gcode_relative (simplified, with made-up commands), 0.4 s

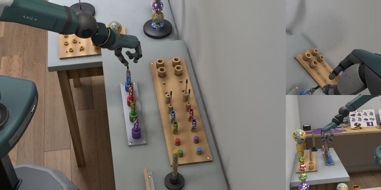R 464 266 144, 10 6 -99, 85 52 11, 7, tips 15 31 124, 16 63 126, 6 44 73. Base. Camera 835 -831 1210, -20 65 -73, 96 27 -2

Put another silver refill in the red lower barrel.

G91 G1 X74.8 Y-31.6 Z7.0 A0.1 B0.2 C-7.1 S6.9
M100 (index) 0.1 -1.1 0.0
